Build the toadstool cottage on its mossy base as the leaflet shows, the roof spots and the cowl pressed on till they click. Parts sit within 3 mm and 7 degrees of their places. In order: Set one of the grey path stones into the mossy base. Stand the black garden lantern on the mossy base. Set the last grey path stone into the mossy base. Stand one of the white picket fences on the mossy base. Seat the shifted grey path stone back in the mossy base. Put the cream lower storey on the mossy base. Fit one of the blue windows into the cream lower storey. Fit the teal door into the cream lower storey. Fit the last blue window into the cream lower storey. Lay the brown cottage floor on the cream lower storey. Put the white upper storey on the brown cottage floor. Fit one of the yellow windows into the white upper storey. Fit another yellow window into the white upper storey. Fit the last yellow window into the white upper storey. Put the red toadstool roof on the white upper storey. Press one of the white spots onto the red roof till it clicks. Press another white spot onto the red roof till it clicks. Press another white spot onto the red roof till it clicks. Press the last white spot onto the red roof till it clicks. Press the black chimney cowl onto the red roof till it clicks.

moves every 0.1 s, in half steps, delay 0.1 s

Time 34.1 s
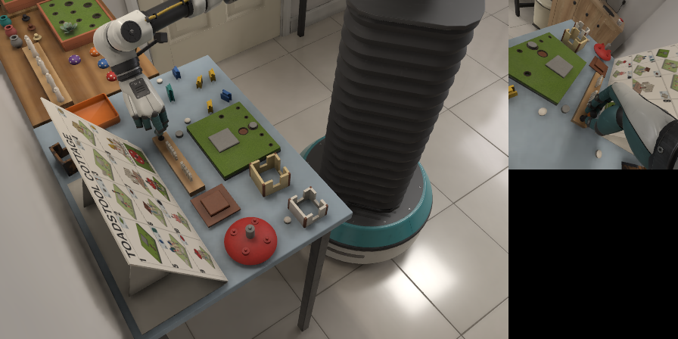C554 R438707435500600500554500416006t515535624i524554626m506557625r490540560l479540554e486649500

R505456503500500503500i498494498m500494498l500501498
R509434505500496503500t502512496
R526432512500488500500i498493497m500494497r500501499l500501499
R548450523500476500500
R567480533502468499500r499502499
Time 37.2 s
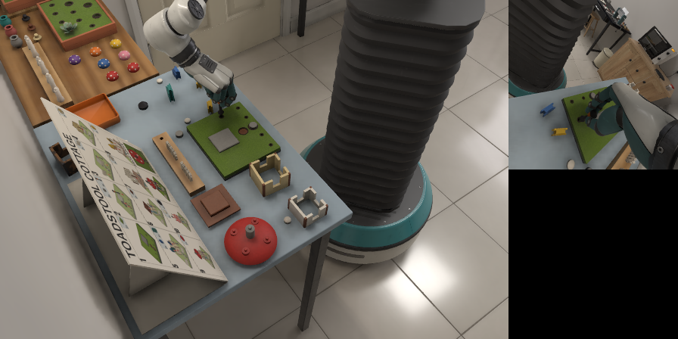C554 R475703452500600500595500470005t515535624i524554626m506557625r490543556l478542551e485649527

R503506500
R503510500
R503510500
R503508500
R503508500
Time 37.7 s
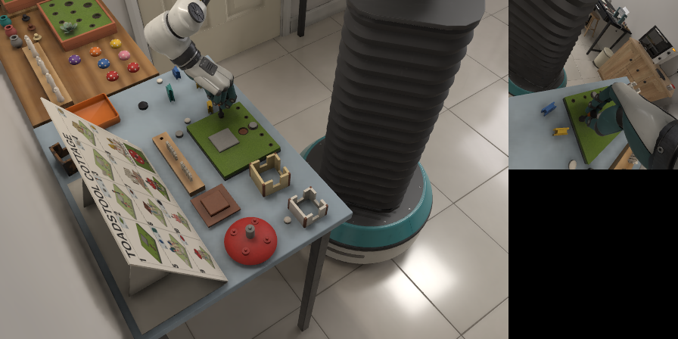C554 R475705452500600500595500470005t515535624i524554626m506557625r490543556l478542551e486650527

R502510499
R502508499
hold
R503496500
Ri499493498
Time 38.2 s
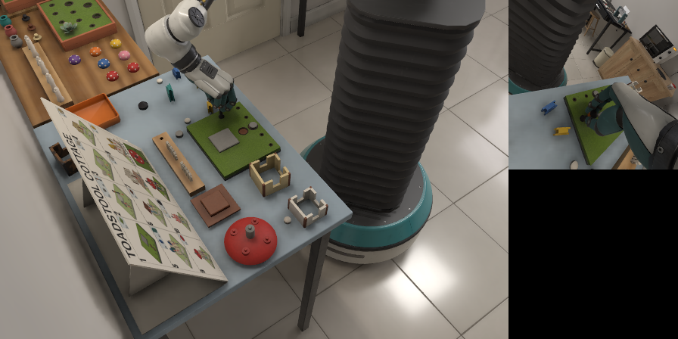C554 R475707452500600500595500470005t515535624i524554626m506557625r490543556l478542551e487652526

hold
hold
R501498502
hold
Rt501510497i498495498m499495498
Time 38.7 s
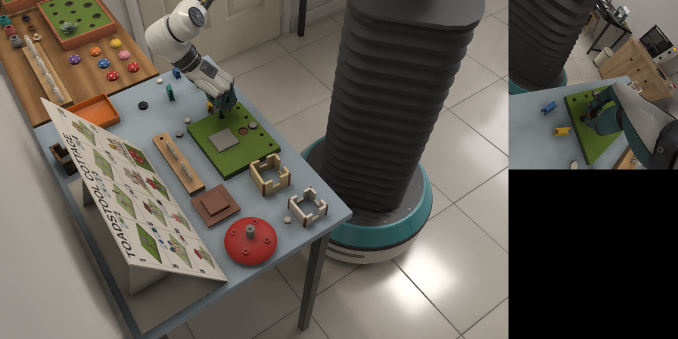C554 R475707452500600500595500470005t515535624i525554626m506557625r490543556l478542551e487652526

Rt500503499i499499499m500498499
Rt500499500i500501500m500501500
Rt500497500i500503500m500504500
Rt500495500i500506500m500506500
Rt500488500i502518500m500512500r500499502l500500503
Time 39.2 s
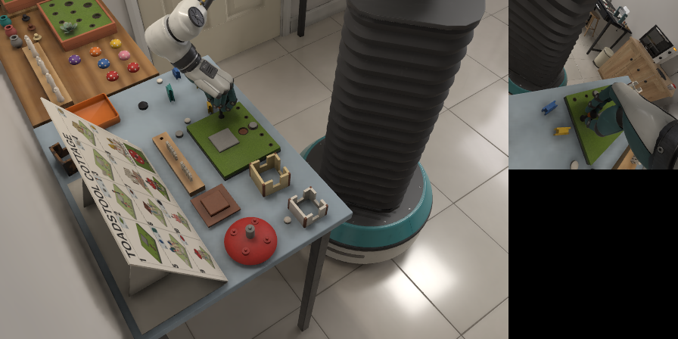C554 R475707453500600500595500470009t515533624i524555626m506559625r490543556l478542551e487652526

Rt500493500i500513499m500509500r500498506l501498505
Ri499507499m500505500r500499504l501497504
Rr501497504l501498504
Ri499499500r500498503l500499504
R503494500m500499500r500499503l500500503
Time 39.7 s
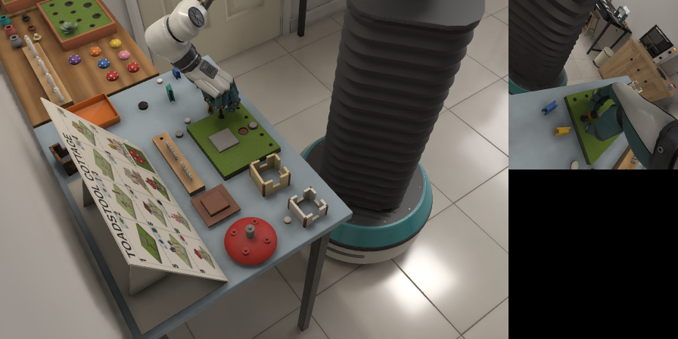C554 R475707453500600500595500470030t515525624i524570625m506569625r490540561l479539556e487652526

R503484500
R503472500r500501502
R502462499
R500456500499502498500
R493452498497508500500
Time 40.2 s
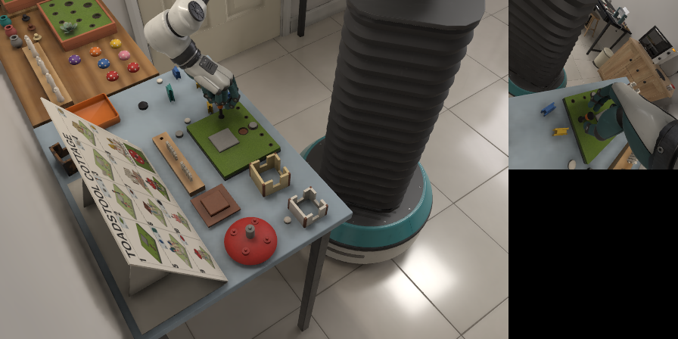C554 R475703452500600500595500470029t515525624i523569625m506568625r490540565l478539559e485649527

R485456494500516500500r500500501
R474478488500526500500
R466502484500534500500
R462520482500538500500
R462524482500538500500
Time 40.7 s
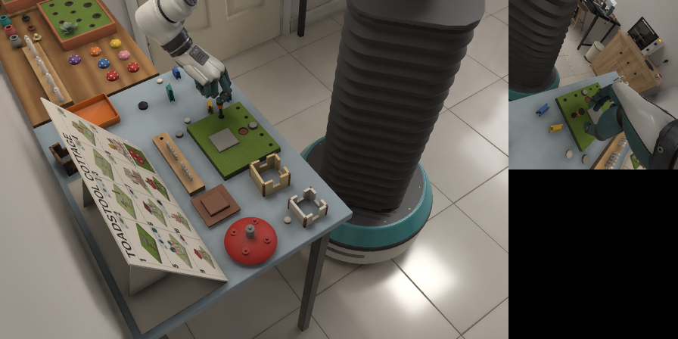C554 R470697450500600499589500455029t515525624i523569625m506568625r490540566l478539559e482642529

R462526482500540500500
R463526484500540500500
R463526484500540500500
R462526482498538501500
R462526482500538503500
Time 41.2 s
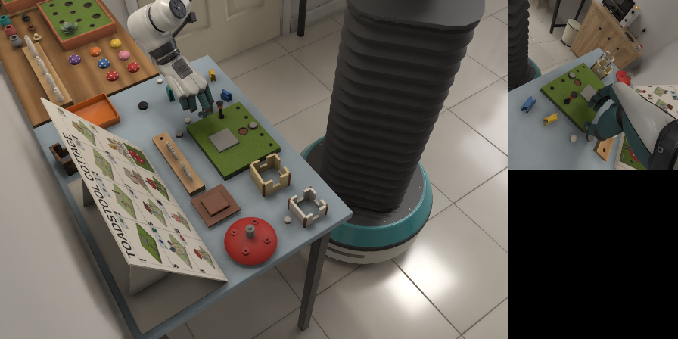C554 R460704446501600500570499428029t515525624i523569625m506568625r490540566l478539559e483645528

R462526482501538502500
R465524483501536502500
R469526484500532500500
R477528488498524501500
R484528493498518501500
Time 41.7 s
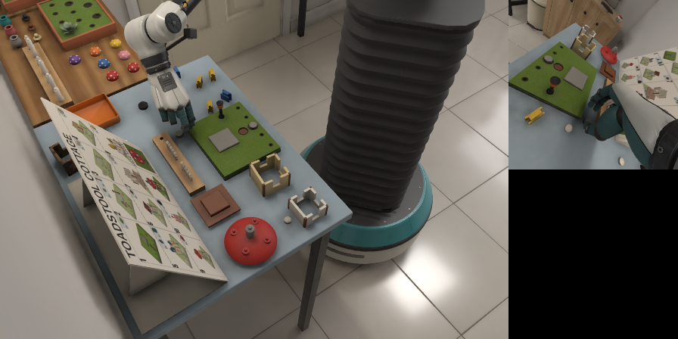C554 R452710442500600500548500412029t515525624i523569625m506568625r490540566l478539559e486651525

R493516498
hold
hold
hold
hold
R499508498
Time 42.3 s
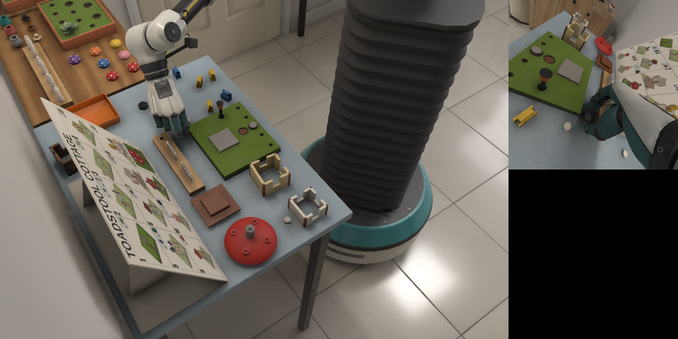C554 R449715441500600499538499408029t515525624i523569625m506568625r490540566l478539559e488653523

R497518497503500500500
R499522496
R503516497
R503508500
hold
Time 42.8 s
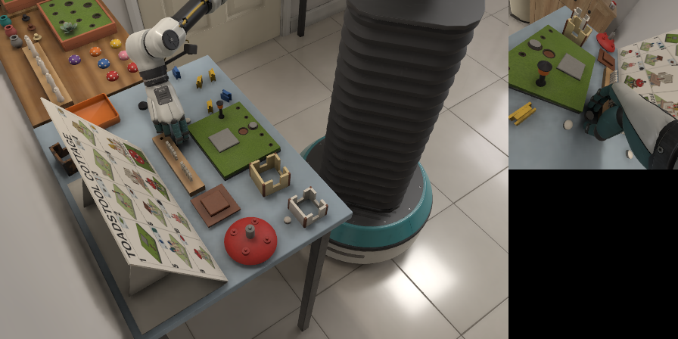C554 R448719441500600500538500408029t515525624i523569625m506568625r490540566l478539559e489656519

hold
Rt500504500i500496500m500495500
hold
Rt500504500i500496500m500495500
Rt500504500i500496500m500495500
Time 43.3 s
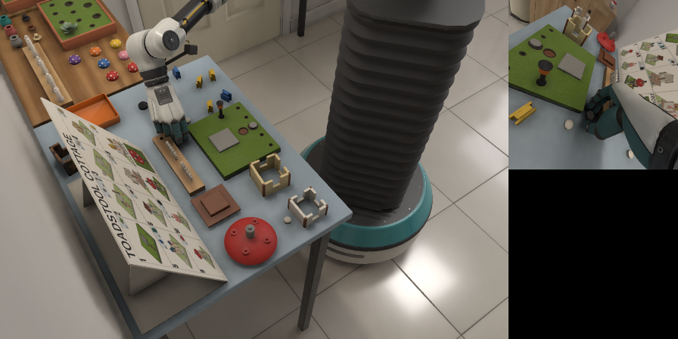C554 R448719441500600500538501408023t515527624i523565625m506564625r490540566l478539559e489656519

Rt500504500i500496500m500495500
Rt500505500i500496500m500495500
Rt500505500i500496500m500495500
Rt500501500i500496500m500499500
Ri500496500m500501499
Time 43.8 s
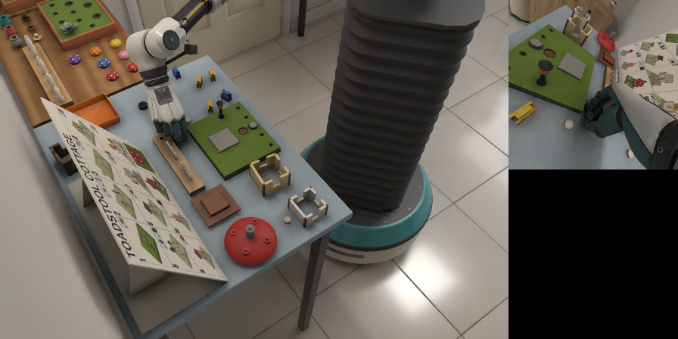C554 R448719441500600501538501408015t515529625i524560625m506558626r490540566l478539559e489656519

Rt501507499i500499500m500497499
Rt501512497i499498499m500495498r500501498l501500499
Rt501516496i499496498m500493498r500500497l501500497
Rt501514496r500500497
Ri499495498r500500497l501500497
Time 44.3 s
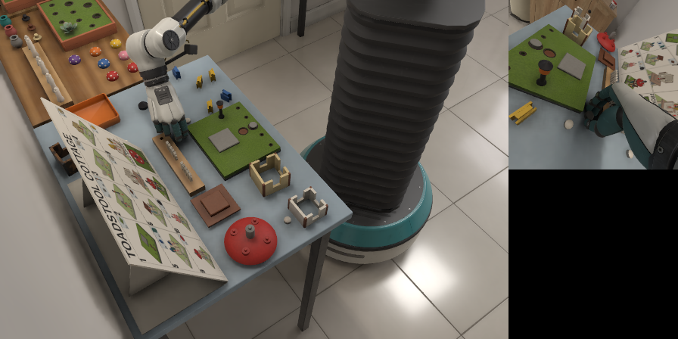C554 R448719441500600501538501408013t515531625i524559625m507558625r490540564l479539557e489656519

Rr500500497
Rr500500497l500501498
R503494500m499494497r500500497l500500498
R503488500499500498500
R506474492r500501497l500501498
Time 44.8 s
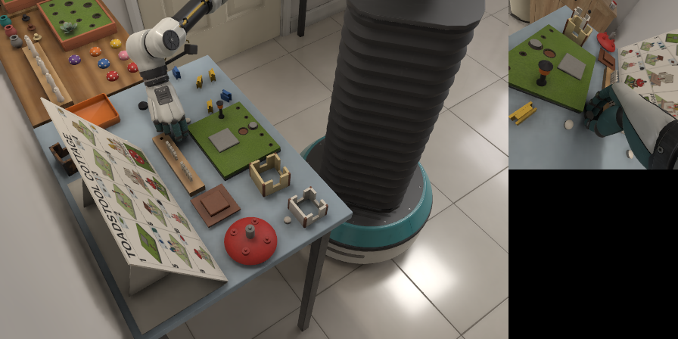C554 R448719441500600501538501408012t515531625i523559625m506557625r490540560l479540554e489656519

R516454479497502500500
R535444463498506501500
R553444451500508500500r500501499l500501499
R574456457500510500500
R591472479500512500500
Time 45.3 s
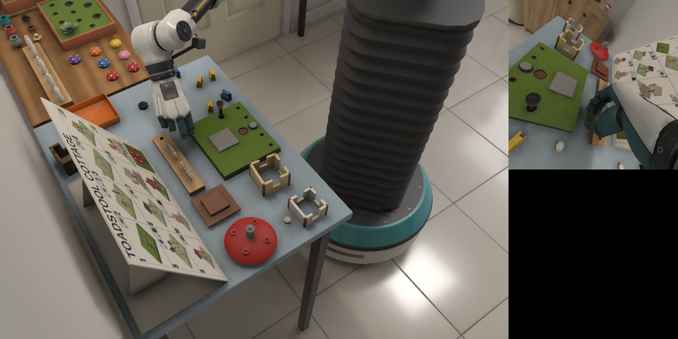C554 R455709433500600499535499406012t515531625i523560625m506557625r490541557l478541552e489655521

R603490505500512500500r499501499
R604502522500512500500
R598506527499510498500
R591508528499510498500
R577510524499508498500
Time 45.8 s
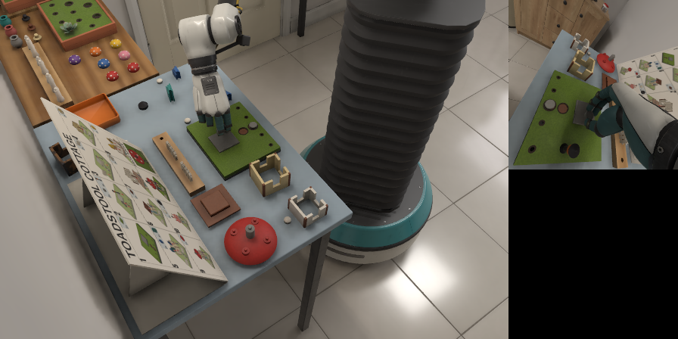C554 R476708435500600499526499403012t515531625i523560625m506557625r490542556l478542551e492657534

R562512518502506499500
R540514511502504499500
R521518503
R507518499
R502510499
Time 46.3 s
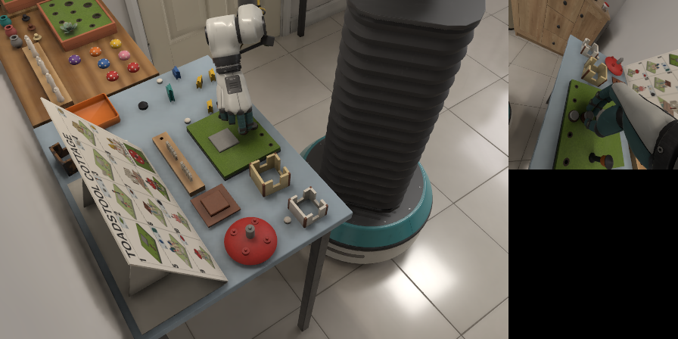C554 R489712439501600499521499402012t515531625i523560625m506557625r490542556l478542551e498661541

hold
hold
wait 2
R502498499501500502500
R500500500
R500504500501500502500
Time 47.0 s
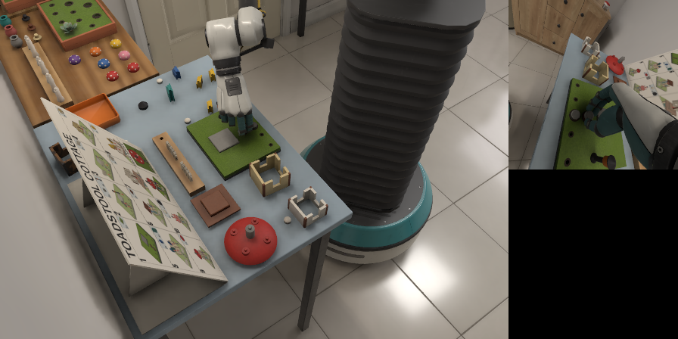C554 R489713439501600500522499402012t515531625i523560625m506557625r490542556l478542551e500662540

R500508500t500512496r500501499
R502510499
R503510497
hold
R502498499
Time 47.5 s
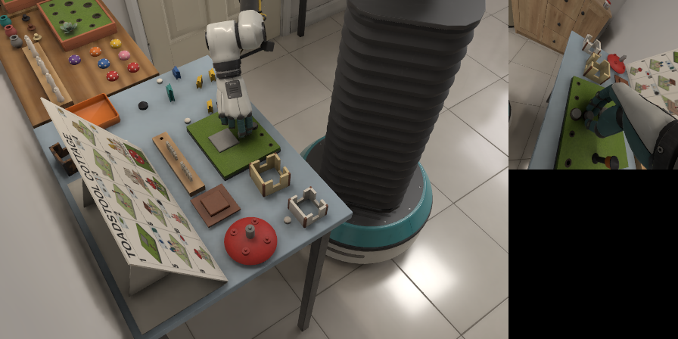C554 R489715439500600500522500402012t514531624i523559625m506557625r490543556l478542551e501664539

hold
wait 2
R503498500
hold
Rt501509498i499496499
Rt500504499i500498499m500498499
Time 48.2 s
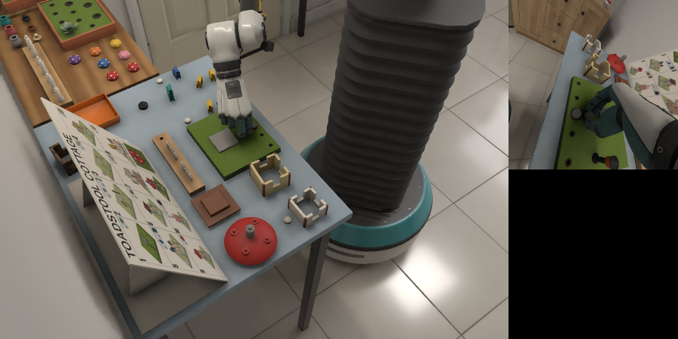C554 R489715439500600500522500402012t514531624i523559625m506558625r490543556l478542551e501664539

Rt500499500i500501500m500501500
Rt500497500i500503500m500503500
Rt500495500i500505500m500505500
Rt501494500i500507500m500510500r500499502l500499503
Rt501494500i500505500m500507500r500498506
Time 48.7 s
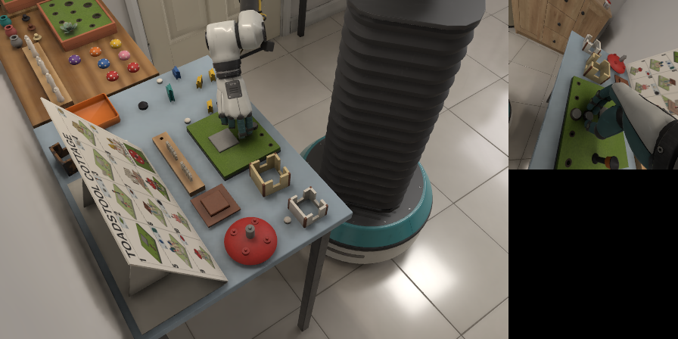C554 R489715439500600500522500402020t514527624i524564625m506562625r490543556l478542551e501664539

Rt501495500r500499504l501497504
R502496499r500499503l501498503
R502486499t500501500r500498504l501499503
R502474499t500503500m500499500r500499505l500500504
R495464491500508500500t501508499i500498500m500497499r500500503l500501502
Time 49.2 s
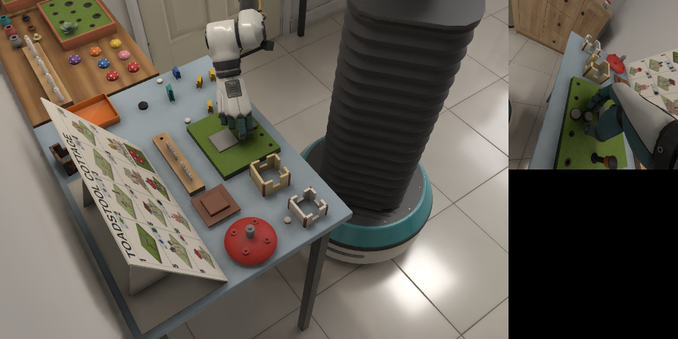C554 R489713439500600500521500402030t515523624i524567625m506568625r490540563l479539557e501663539

R486462480498520501500t500501500i500500501m500499500r500501502l500500502
R474470469500530500500t500500501i500501500m500501500
R469480463500538500500
R465488458500540500500
R467492457501540502500
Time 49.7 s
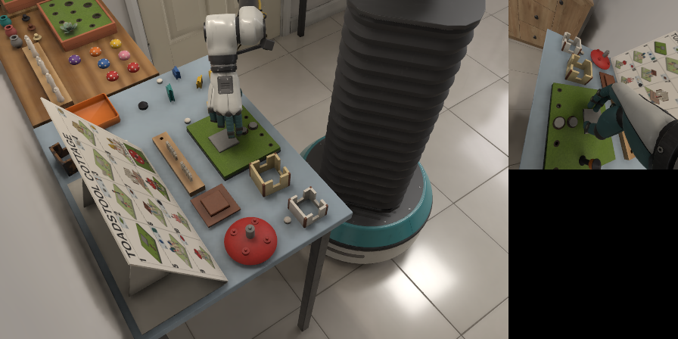C554 R484707433500600500501500400027t515525625i524568625m506567625r490540566l478539560e500664536

R465492458501540502500
R467490460500542503500
R467490460500542503500
R467492460498542501500
R467492460500540500500
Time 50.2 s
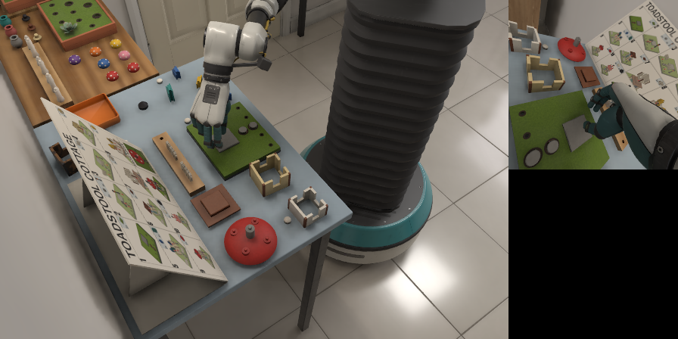C554 R475706423500600500467500406027t515526625i524568625m506567625r490540566l478539560e509674521

R465492461500540500500
R467490460501540502500
R467490460501542502500
R467490460500540503500
R468492462500540503500
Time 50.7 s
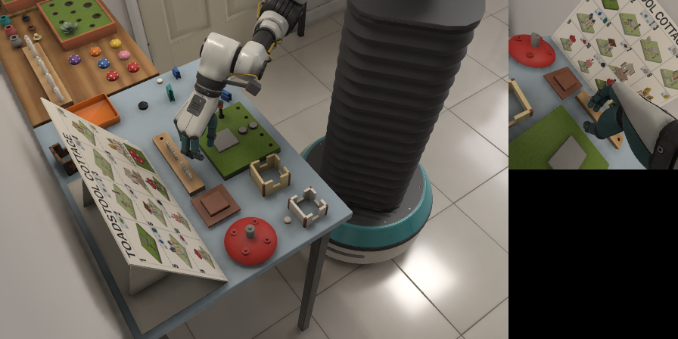C554 R466704414500600500437500422027t515526625i524568625m506567625r490540566l478539560e516677504

R469494463500538503500
R472494466500536500500
R478502474500528500500
R485512482500520500500
R494512492500512503500
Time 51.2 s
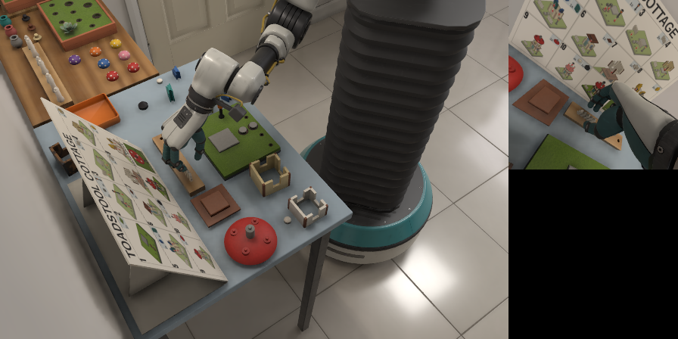C554 R459704406500600500418500443027t515526625i524568625m506567625r490540566l478539560e519674488

hold
hold
hold
hold
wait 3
R504496502
